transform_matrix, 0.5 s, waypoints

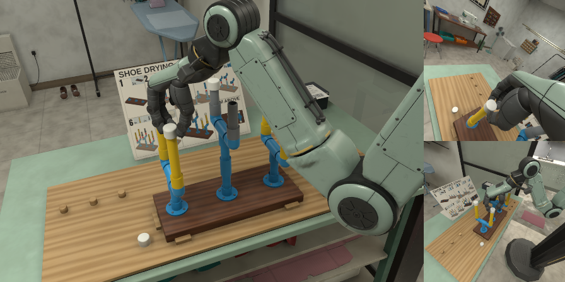R 519 230 320, 3 6 -100, 92 39 5, 17, tips 18 37 148, 31 76 151, 8 69 148, -13 49 77. Base. Camera -80 436 695, 75 -37 -55, -47 -88 -6
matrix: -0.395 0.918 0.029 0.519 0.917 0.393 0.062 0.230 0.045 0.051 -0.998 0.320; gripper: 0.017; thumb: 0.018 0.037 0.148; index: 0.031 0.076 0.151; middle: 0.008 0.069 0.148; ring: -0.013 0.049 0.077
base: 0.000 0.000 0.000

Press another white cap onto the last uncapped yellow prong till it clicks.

matrix: -0.395 0.918 0.029 0.519 0.917 0.393 0.062 0.230 0.045 0.051 -0.998 0.298; gripper: 0.000; thumb: 0.023 0.073 0.134; index: 0.028 0.054 0.143; middle: 0.008 0.057 0.143; ring: -0.013 0.049 0.072
